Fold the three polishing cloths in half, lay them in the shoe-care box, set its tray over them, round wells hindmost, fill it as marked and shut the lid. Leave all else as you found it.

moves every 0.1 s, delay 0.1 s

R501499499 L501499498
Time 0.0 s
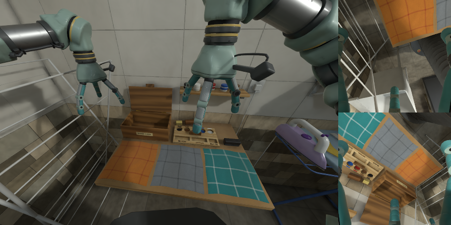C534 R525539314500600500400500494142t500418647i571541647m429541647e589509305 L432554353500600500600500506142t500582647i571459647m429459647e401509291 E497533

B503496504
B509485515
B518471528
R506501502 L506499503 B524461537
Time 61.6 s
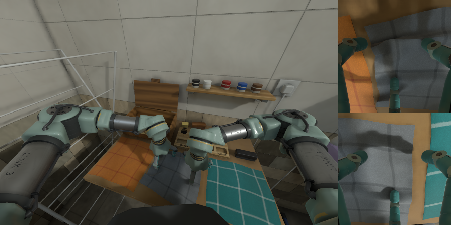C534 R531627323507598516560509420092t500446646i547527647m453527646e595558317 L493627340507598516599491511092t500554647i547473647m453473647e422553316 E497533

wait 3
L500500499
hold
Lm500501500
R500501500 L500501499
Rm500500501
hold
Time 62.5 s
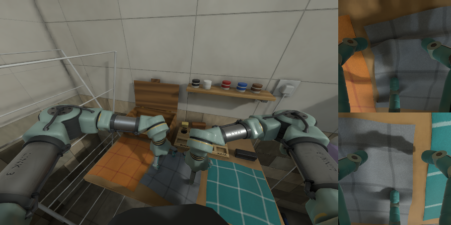C534 R531627324507598516560509420092t500446646i547527647m453527646e595558317 L493627340507599516599491511092t500554647i547473647m454473646e422553317 E497533

R500500501 L500500500
R501501502 L501500502
R501500503 L501500503m499501501
R502500503 L502500504
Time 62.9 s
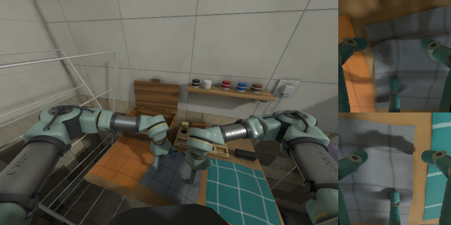C534 R531627324507599515560508420093t500446646i547527647m452528647e596558317 L493627340507599515599491511093t500554647i547473647m452472646e422553317 E497533

R502500504 L502500504
R502500504m503497500 L502500504
R502500504 L502500504m503503500
R502500504m505496500 L502500504m504504500
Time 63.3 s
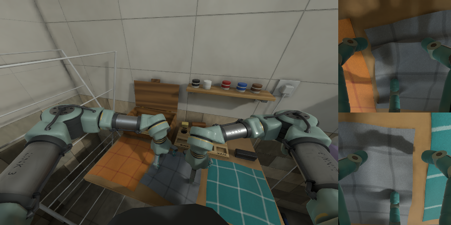C534 R531627325507599515560508420094t500446646i547527647m450529646e596558317 L494627342507599515599492511095t500554647i547473647m449471647e423553317 E497533

R502500504m506496500 L502499504i498501500m502502500
R502500504m506496501 L502499504t500494499i492504499m508505500
R502499504m506496501 L502499504t500490499i486508499m514508500
R502499504m507496501 L502500503t500502500i502499500m502501500
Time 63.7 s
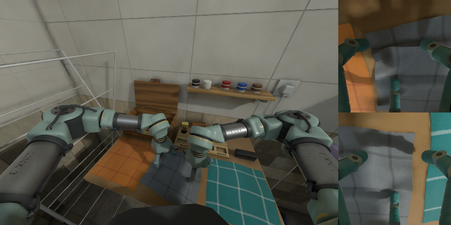C534 R532627326507599515560508420094t500446646i547527647m450528646e597558317 L494627343507599515599491511086t500550647i542476646m454474647e424553317 E497533

R502500504 L502499503m497498500
R502500503 L501499503i509495500
Lm495497500
Rm505498500 Lm496497500
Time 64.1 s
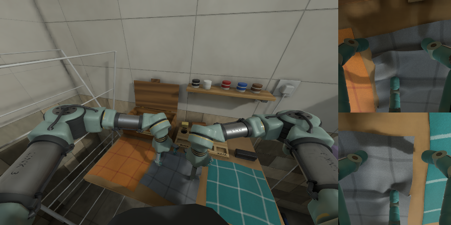C534 R533627328507599516560508420091t500446646i547527647m453526647e597557316 L495627344507598516599491511090t500554647i546473646m455475646e424553317 E497533

R500500501
Lm497497500
Rm504499500 L500499499
R500499500t500499500 Lm496497500
R500496500m503500500 L500497499m496497500
R500493500t500498500i502501500m501501500 L500493499t500502500i502499500m495497500
R500488499m498502500 L500488499m496497500
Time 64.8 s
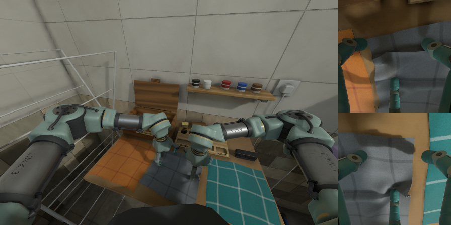C534 R533626328507598516560509420090t500445646i547527647m456526647e597557316 L495627344507598516599491511093t500554647i547473646m452472646e425553317 E497533

R499484498t500497500i503502500m494503500 L499484498t500503500i503498500m498499500
R499484498500501500500 L499484498500498500500m500501500
R499486498499503500500t500497500i503501500m495502500 L499486498500496500500t500504500i504498500m499500500
R499490496498508501500t500497500i503502500m496502500 L498490497498491500500
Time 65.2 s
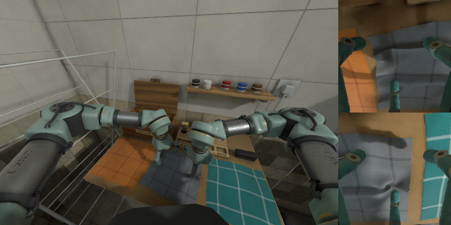C534 R533622328507598516559509420098t500443646i549529647m451529647e597554316 L495622344507598516599491512100t500557647i550471646m449471646e424550317 E497533

R499494494497514503500t500497500 L496493495496487500500t500504500i503498500m498498500
R498496490497517504500t500496500i504502500m496502500 L493495491495483500500t500503500i503498500m497498500
R498497487497518504500i503501500 L491496488495482500500
R497496484497518504500t500496500i504502500m495502500 L489496484495481501500t500504500i504498500m496498500
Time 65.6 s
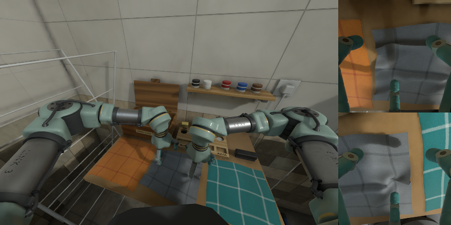C534 R532620326506599512546508411106t500438647i553531647m447531647e598555316 L494620342505599513596492528107t500562647i553469647m447469647e424549317 E497533

R497497482497519504500m497501500 L488497483495482501500t500503500i502499500m498499500
R497498481496519504500t500495500i504503500m496503500 L488497482495482501500t500505500i504497500m496497500
R496498482496519504500t500497500i502502500m498502500 L488498483495482500500t500502500i502499500m498499500
R496499483496518503500t500495500i505503500m495503500 L490499483495481500500t500505500i505497500m495497500
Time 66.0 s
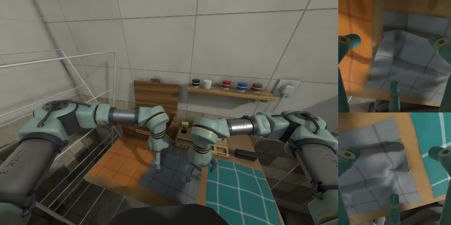C534 R531619320503600507524506403116t500434647i557533647m443533647e599559315 L490619337502600507587495548116t500566647i557467647m443467647e421549316 E497533

R495499484496518503500t500498500i503501500m497501500 L491499484495481501500t500502500i502499500m497499500
R494500484495518502500t500494500i505503500m495503500 L493500484495482502500t500506500i505497500m494497500
R492500483495518502500t500497500i503501500m498501500 L493500484495482503500t500503500i502499500m498499500
R491502483495518501500t500494500i505503500m495503500 L493502483495482503500t500506500i506497500m495497500
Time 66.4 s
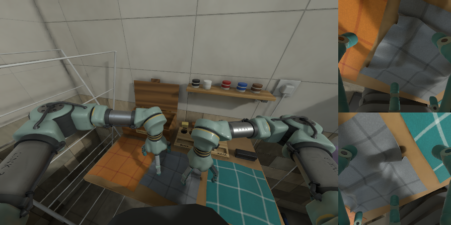C534 R530619315501600502505502400124t500430647i561535647m439535647e599562315 L487619332500600502576498565124t500570647i560465647m439465647e419550315 E497533

R490502483495518501500t500498500i503502500m497501500 L493502483495482503500t500502500i503498500m498499500
R490503484495519501500t500494500i505503500m495503500 L494503485495482502500t500506500i506497500m494497500
R490504486495519502500t500498500i502501500m498501500 L495504487495481502500t500502500i502499500m498499500
R492506489495518502500t500494500i505503500m495503500 L496505489495481503500t500506500i505497500m495497500
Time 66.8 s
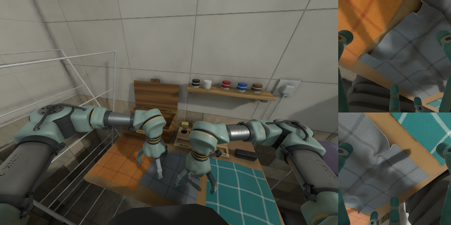C534 R527620309499600496483496402136t500424647i566538647m434538647e596567316 L485620326497600496560505580136t500576647i566462647m434462647e418552315 E497533

R494506492495517502500t500497500i502501500m497502500 L497506491496482503500t500503500i502499500m498498500
R497507495496513501500t500497500i503502500m497502500 L498507495497487502500t500503500i503498500m497498500
R499509497 L499509497
R500509499499503500500 L499509499
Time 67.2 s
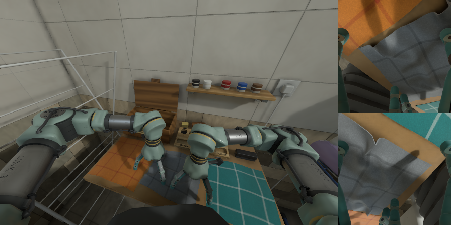C534 R524623306496599490462489408142t500418647i571541647m429541647e596574315 L484623323495599490541511591142t500581647i571459647m429459647e418556315 E497533

R500508499 L499508499500499500500
hold
L500502499
hold
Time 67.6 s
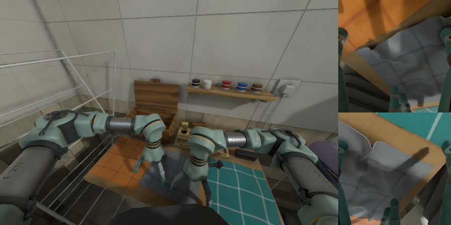C534 R525626306496599489461488409142t500418647i571541647m429541647e596575315 L483626323495599489539512591142t500582647i571459647m429459647e418558315 E497533

R499499499
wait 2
R500500499
R500500498 L499500498
L499501498
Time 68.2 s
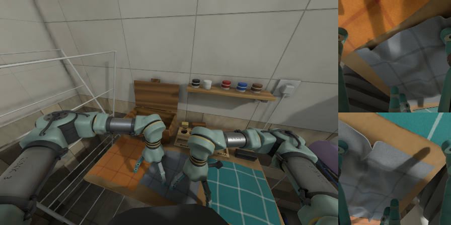C534 R525626306496599489461489409142t500418647i571541647m429541647e596575315 L484626323496599489539512591142t500582647i571459647m429459647e418558315 E497533

hold
R499500499 L500501499
L500501499
R499501499 L500501499
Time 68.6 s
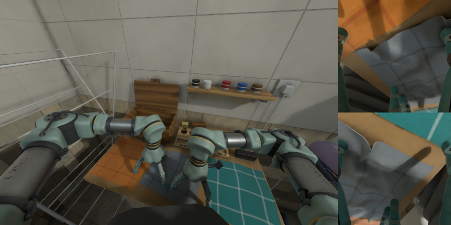C534 R525626306496599489461489409142t500418647i571541647m429541647e596575315 L483627323496599489539512591142t500582647i571459647m429459647e418558315 E497533

L499501498
R499501498 L499501497
R499500497 L498500496t500501499
R499501496 L498500495
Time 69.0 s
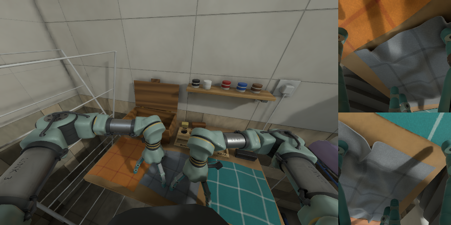C534 R524627306496599490461489409142t500418646i571541647m429541647e596576315 L483627323496599490539511591142t500583647i571459647m429459647e417559315 E497533

R499501496 L498500494t500499500
R498500496 L498500494
R498499496 L497499494t500497501
R498499496t500503501 L497499494t500497502
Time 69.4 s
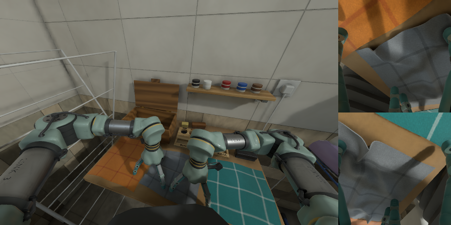C534 R524627305496599490461489409142t500416646i571541647m429541647e596576315 L483627322496599490539511591142t500584645i571459647m429459647e417559315 E497533

R498500496 L497499494t500496502
R498500496t500504502 L497500494
R499500496 L497500494
R499499496 L497500494
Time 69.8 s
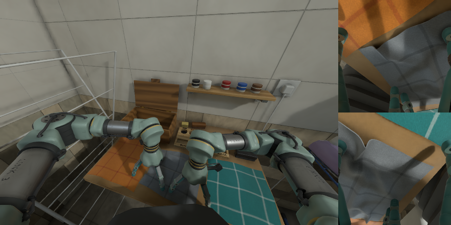C534 R524627304496599490461489409142t500416646i571541647m429541647e595576315 L482627320496599490539511591142t500583646i571459647m429459647e416559315 E497533

R499500495t500505502 L498500493t500496501
R498500495t500505502 L498499493t500495502
R498500495t500505502 L498499493
Rt500506502 L497500494
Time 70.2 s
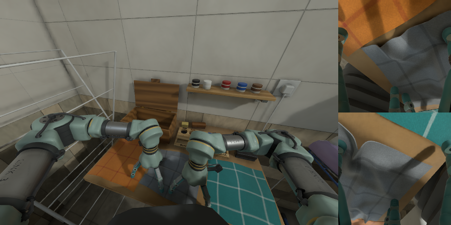C534 R523627303496599490461490409142t500416646i571541647m429541647e594577315 L481627318496599490539511591142t500583646i571459647m429459647e415559314 E497533

R499500496 L497500494
R498500496t500506502 L497500494
R498500495 L497500494t500495501
Rt500506502 L498500495
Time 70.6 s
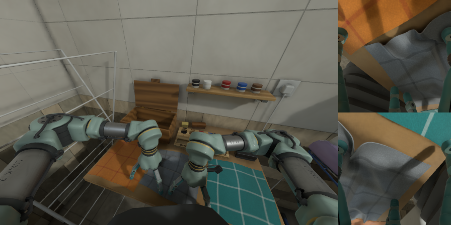C534 R523627303496599490461490409142t500417646i571541647m429541647e594577316 L481627316496599490539511591142t500583647i571459647m429459647e414559314 E497533

hold
Lt500496502
hold
hold
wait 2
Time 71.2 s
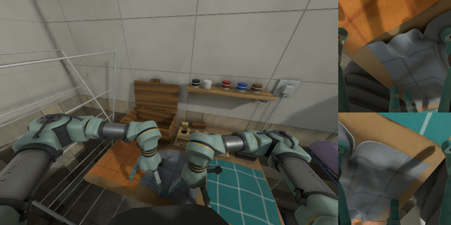C534 R523627302496599491461490409142t500418647i571541647m429541647e593577316 L480627316496599490539511591142t500582647i571459647m429459647e414559314 E497533

R500497500498500501500t500504501i496498501m504498501 L500498500498500501500i496502501m503502501
R501495501497500501500t500510503i488493504m512493504 L501496501497500502500t500491503i488507504m512507504
R502495503497500501500t500505500i496498500m504498500 L501495501t500495500i496502500m504502500
R502497503497500501500i499499498m501500498 L501497501497500501500t500497499i499501499m501501499
R502498503t500500498i501501497m498501497 L501498502t500499499i501499498m499499498
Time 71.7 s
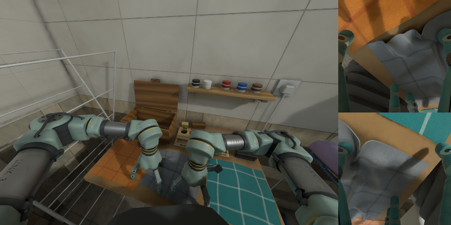C534 R523626303495599488461487409133t500425648i564537649m436537649e595577315 L481626316494599488539513591134t500576648i564463648m436463648e415558314 E497533

R501498503t500502499i499499498m501499498 L501498503498500501500t500498499i499501499m501501499
R501498503499500501500t500504500i497498500m503498500 L502498502t500496499i497501499m503501499
R501498503i495497501m504497501 L501498502499500501500t500496499i497502499m503502499
R502499503499500501500t500513502i482490503m517490503 L501498502t500496500i497502500m503502500
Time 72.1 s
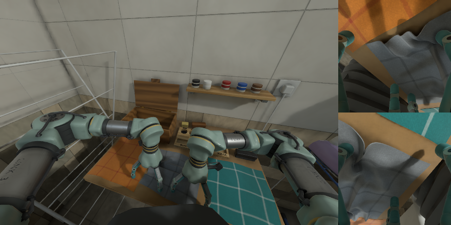C534 R524626304494599486461485409129t500427647i563536646m437536647e596577315 L481626317494599486539516591129t500573646i563464647m437464647e416558315 E497533

R501498503499500500500t500503500i496498500m504498500 L501498502499500500500t500496500i496503500m504503500
R501498503499500500500t500501499i499499499m501500499 L501498502499500500500i496503500m504503500
R501498503499500500500t500499499i501501498m499501498 L501499502t500496500i496502500m504502500
R502499503499500501500 L501499502499500500500i496502500m504502500
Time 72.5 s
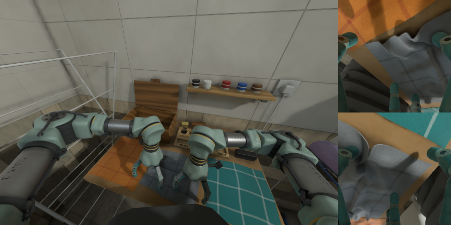C534 R524626305494599485461484409114t500432647i555532648m444532648e597576314 L481626318493599484539517591120t500569646i559466647m441466647e417558315 E497533

R502499503t500505500i497498500m503498500 L502499502499500501500t500493500i495502500m504502500
R502499503499500501500t500507500i497498500m504498500 L502498503t500497500i496502500m504502500
R501498503499500500500i496497500m504498500 L502498503499500501500t500494500i496503500m504502500
R501498503499500500500i496498500m503498500 L501498503t500498500i496503500m504502500
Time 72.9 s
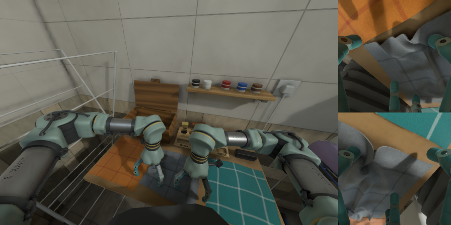C534 R525626307493598484461482410108t500437647i553531647m446531647e598576314 L482626319493598483539518590109t500563646i554469647m446469647e418557316 E497533

R501499503499500500500t500506500i496498500m504498500 L501499503499500500500t500494500i495503500m504503500
R501499503t500502500i496498500m504498500 L501499503499500500500t500498500i495502500m504503500
R501499503499500501500t500506500i496497500m504498500 L501499503t500494500i495502500m505503500
R501499503t500502500i496497500m504498500 L501499502499500501500t500493500i495503500m505502500
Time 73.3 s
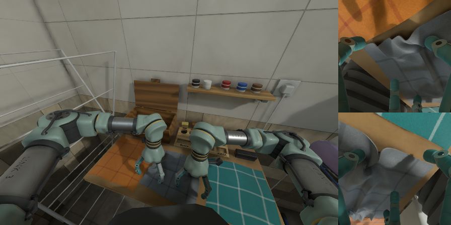C534 R525626308493598482461481410096t500443647i548528647m452528647e599576313 L483626321492598482539520590098t500558646i548472646m451472647e420557316 E497533

R502499503498500501500t500506500i496497500m504497500 L501499503499500501500i496503500m505502500
R502499503t500502500i496498500m504497500 L502499503t500493500i496503500m505502500
R502499503t500506500i496498500m504497500 L501499503499500500500t500496500i496503500m504503500
R501499503499500500500t500503500i496498500m504498500 L501499503499500500500t500496500i496502500m504503500
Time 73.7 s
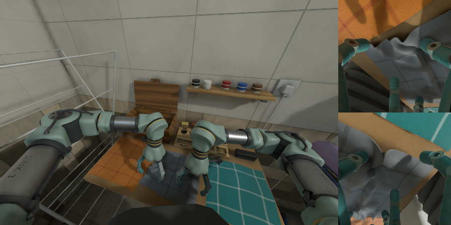C534 R526626310491598480462478410086t500448647i543525647m456525647e600576313 L483626322491598481538521590084t500550646i543475646m457475646e421557316 E497533

R501499503t500508500i496498500m504498500 L501500503499500500500t500497500i495502500m504503500
R501500503t500505500i496498500m504498500 L501500503t500487498i484509497m516509497
R501500502t500505500i496498500m504497500 L501500503499500500500t500495500i496502500m504502500
R501500502t500505500i496498500m504497500 L501500502500500500500t500496501i498501501m503501501
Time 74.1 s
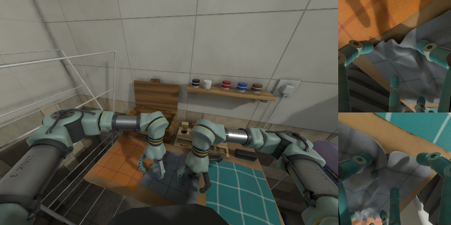C534 R526626311491597479462478410075t500454647i539523647m460523647e600576313 L484626323491597479538522590070t500544646i536479646m463479646e422557317 E497533

R501500502501500500500t500505500i496497500m505497500 L501500502501500500500t500496500i496502500m504502500
R501500502502500499500t500505500i496497500m505498500 L501500502502500499500t500498500i498501500m502501500
R501500502503500499500t500505500i496497500m505498500 L501500502503500499500t500495499i493504499m507504499
R500500502503500499500t500506500i495498500m505497500 L501501502503500499500t500487497i484509495m516509495
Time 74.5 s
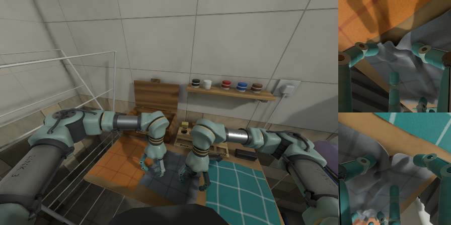C534 R527627312492598480462479410063t500461647i534519647m466520647e600575312 L484627325492598480539522590057t500538646i531482646m469482646e422557317 E497533

R500500502503500499500t500506500i495498500m505497500 L501501502503500499500t500496501i497502501m503502501
R501500502503500499500t500506500i495498500m505497500 L501501502503500499500t500498502m499500502
R501501502503500498500i496497500m505497500 L501500501503500498500t500499501i498501501m502501501
R500501501506500497500t500507498i492495497m509495497 L500500500506500497500t500489496i486508494m514508494
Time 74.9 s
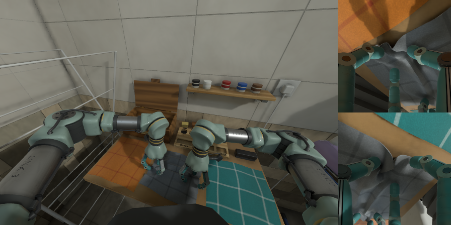C534 R527627313493598484461482409049t500468647i529517647m471517647e600575313 L485627326493598484539518590044t500532647i525485646m474485646e422558317 E497533

R499502499509500496500t500513496i485491494m516491494 L499501499510500496500t500486495i481511492m518511492
R499502497512500495500t500499500i500500501m499500500 L498502498512500495500t500492498i490506497m510506497
R499502497511500495500t500495501 L499503497511500495500t500499501i499500501m501500501
R499501498508500497500t500493502i507504503 Li504498504m496498504
